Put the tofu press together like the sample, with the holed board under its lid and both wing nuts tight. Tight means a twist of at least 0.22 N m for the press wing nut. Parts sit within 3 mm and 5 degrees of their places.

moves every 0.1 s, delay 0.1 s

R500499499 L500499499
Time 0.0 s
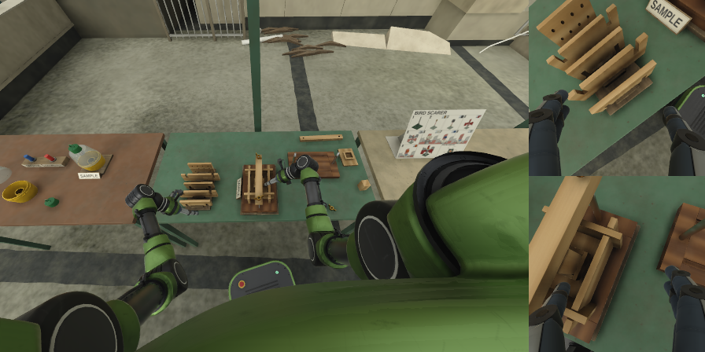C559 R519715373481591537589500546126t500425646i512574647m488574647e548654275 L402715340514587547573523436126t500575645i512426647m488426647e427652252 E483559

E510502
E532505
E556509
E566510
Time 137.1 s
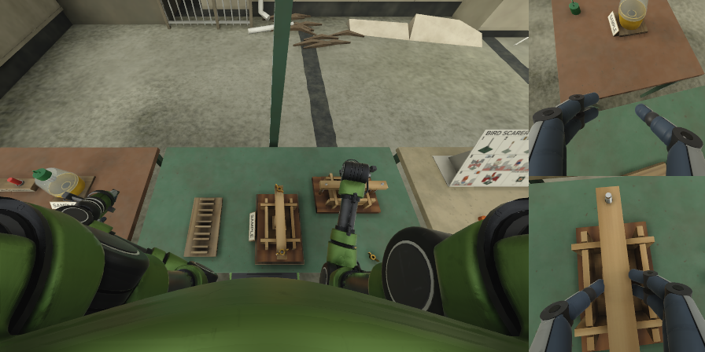C562 R599686339542590494496495400030t500477645i512524646m488524646e553655244 L359658304450585517532500595050t500534645i512467646m488467647e448655245 E500562

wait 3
R500500498t500516495i500485496m500486496
Rt500505499i500495499m500495499
R500499498t500499500i500501500m500501500
Rt500498500i500502500m500502500
Rt500497500i500503500m500503500
Rt500497500i500504500m500504500
Rt500495500i500504500m500504500
hold
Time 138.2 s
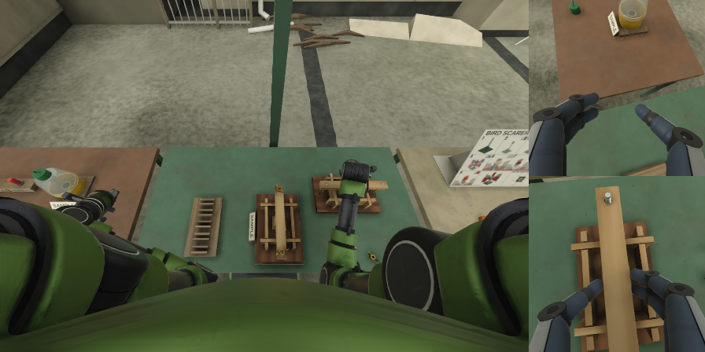C562 R598686338542590494496495400037t500473645i512527647m488527646e553655243 L359658304450585517532500595050t500534645i512467646m488467647e448655245 E500562

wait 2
Rt500499500
hold
R500498499
R500489499
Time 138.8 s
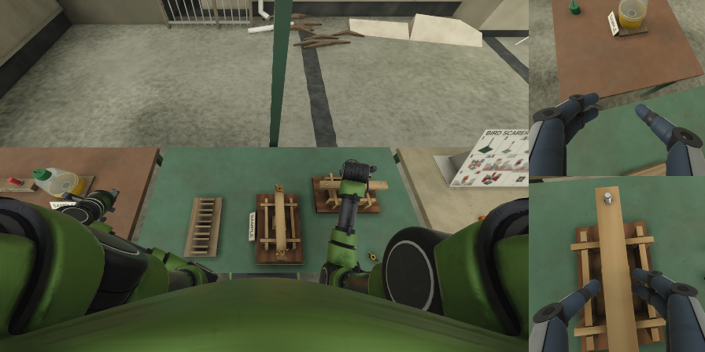C562 R598686338542590494496495400044t500469645i512530647m488530647e553655243 L359658304450585517532500595050t500534645i512467646m488467647e448655245 E500562

R500479499501500501500t500504500i500496500m500496500
R496470496501501505500i500495500m500495500
R493468493502503510500t500504500i500495500
R490473491502504513500t500504500i500495500m500495500
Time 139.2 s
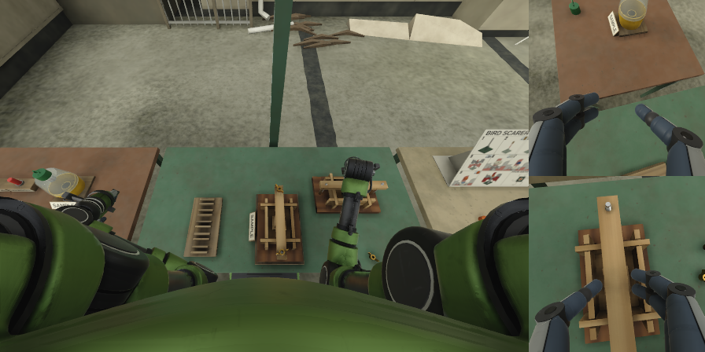C562 R598680338540592494496496400038t500472645i512527647m488527646e553655244 L359658304450585517532500595050t500534645i512467646m488467647e448655245 E500562

R489481490502504514500t500504500i500496500m500496500
R492490492501503511500t500501500i500499500m500499500
R495495495t500506499i500495499m500495499
Rt500502500i500499500m500499500
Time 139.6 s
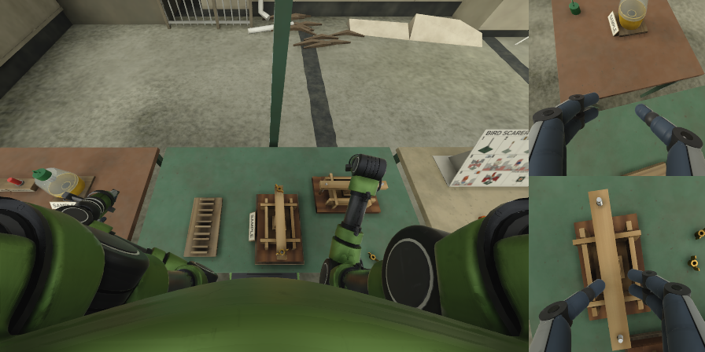C562 R594674336527596495492497400031t500475645i512523647m488523646e553655246 L359658304450585517532500595050t500534645i512467646m488467647e448655245 E500562

Rt500505499i500495499m500496499
Rt500499500i500501500m500501500
Rt500499501
Rm500501501 B500500499
B500501493
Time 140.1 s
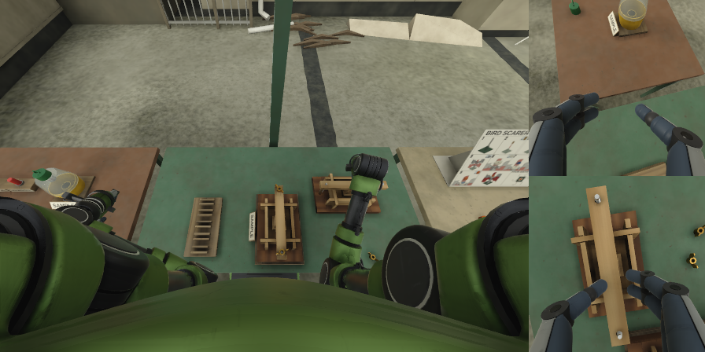C562 R594674336526597495492497400026t500478645i512521646m488521646e553655246 L359658304450585517532500595050t500534645i512467646m488467647e448655245 E500562

B499504481
B498506466
B498509453
B498511443
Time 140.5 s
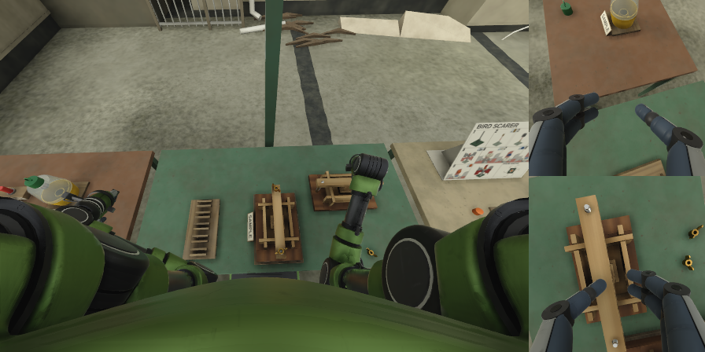C562 R594674335526597495492497400028t500477646i512522646m488522647e553655246 L359658304450585517532500595050t500534645i512467646m488467647e448655245 E500562

B497512434
B497513428
B497514425
B497514425
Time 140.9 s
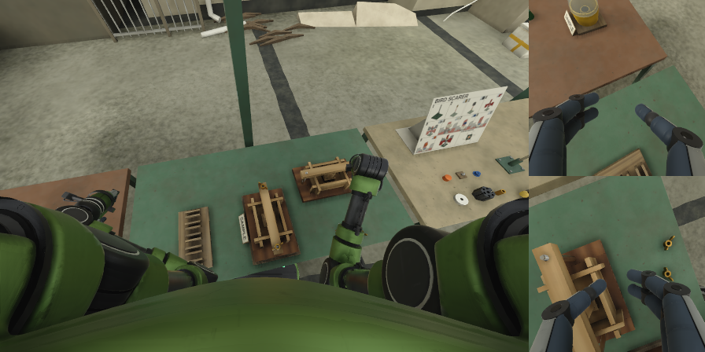C562 R594674336526597495492497400028t500477646i512522646m488522647e554655246 L359658304450585517532500595050t500534645i512467646m488467647e448655245 E500562

B497513427
B497512433
B497510441
B498508452
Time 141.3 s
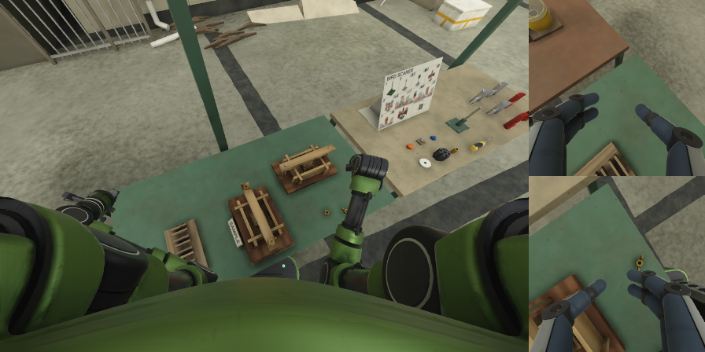C562 R594674336526597495492497400028t500477646i512522646m488522647e554655246 L359658304450585517532500595050t500534645i512467646m488467647e448655245 E500562

B499507464
B499504477
hold
hold
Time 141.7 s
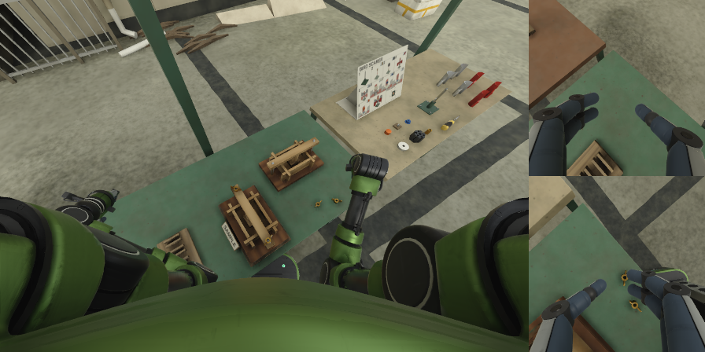C562 R594674336525597495492497400028t500477646i512522646m488522647e554655246 L359658304450585517532500595050t500534645i512467646m488467647e448655245 E500562

R500501498500500501500 B500500500
R496508496501502506500
R492518492502503511500
R488532489503504515500
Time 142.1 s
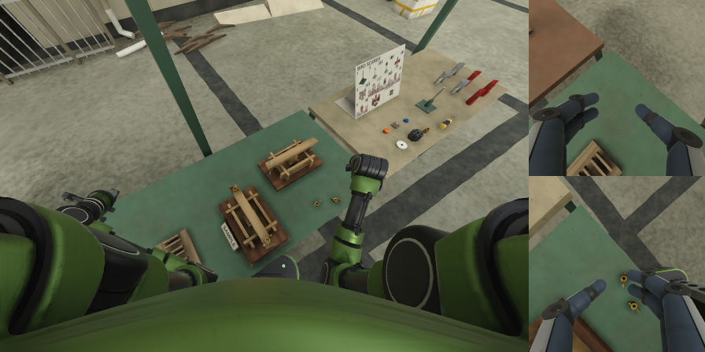C562 R594675335524597495492497400028t500477646i512522646m488522647e553655246 L359658304450585517532500595050t500534645i512467646m488467647e448655245 E500562

R486544488504505517500
R487554489504504516500
R490556492503503513500
R494550494502502508500
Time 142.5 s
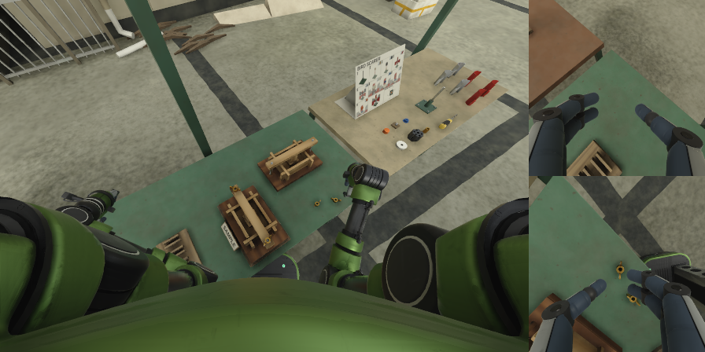C562 R589687333508600497487498401028t500477646i512522646m488522647e551655240 L359658304450585517532500595050t500534645i512467646m488467647e448655245 E500562

R497538496
R498524497501501502500
hold
R500504499
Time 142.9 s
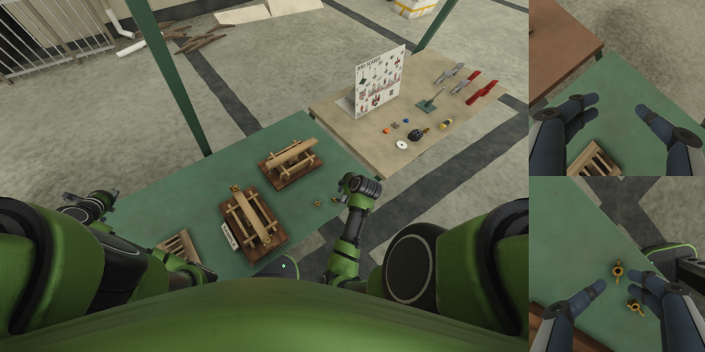C562 R588701331500600499486499401028t500477646i512522646m488522647e549654237 L359658304450585517532500595050t500534645i512467646m488467647e448655245 E500562

hold
hold
hold
R500508499
R500516500
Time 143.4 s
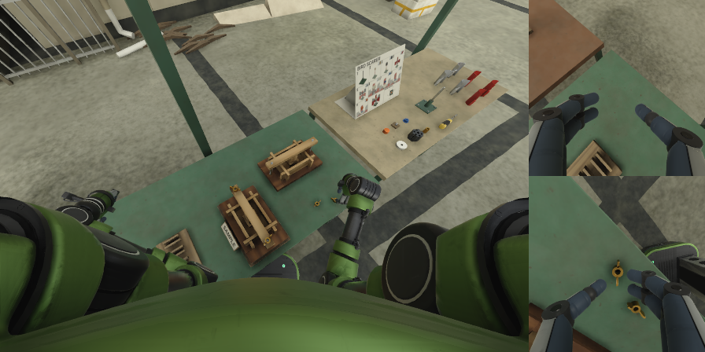C562 R587702331500600499485499401028t500477646i512522646m488522647e549654236 L359658304450585517532500595050t500534645i512467646m488467647e448655245 E500562

R500524499
R500527500
R499527500
R499524500
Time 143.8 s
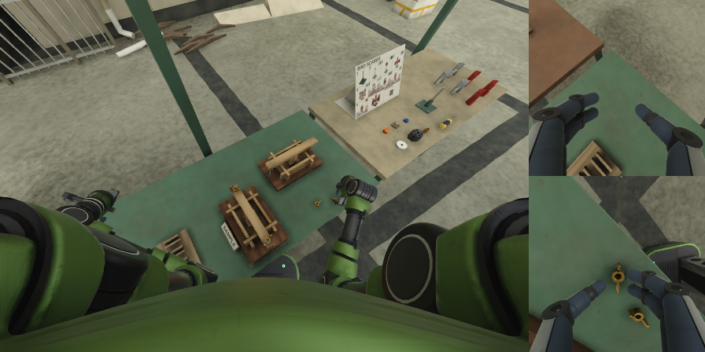C562 R587708331500600499485499401028t500477646i512522646m488522647e549654236 L359658304450585517532500595050t500534645i512467646m488467647e448655245 E500562

R499516499
R500509499501500500500
hold
hold
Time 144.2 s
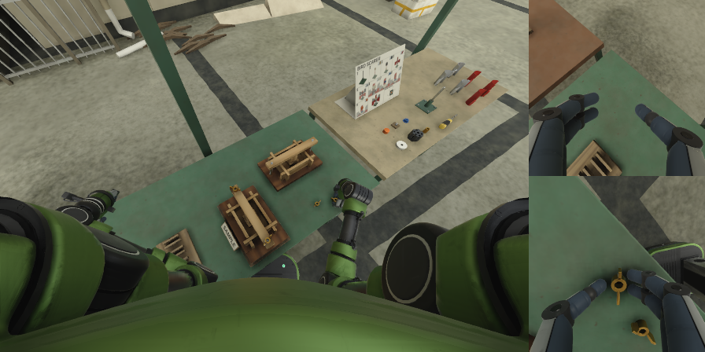C562 R587714332500600499485499401028t500477646i512522646m488522647e549654236 L359658304450585517532500595050t500534645i512467646m488467647e448655245 E500562

hold
hold
Rt500505500i500496500m500495500 L506501511500503500500t500495500i500505500m500505500
L512503524500507500500
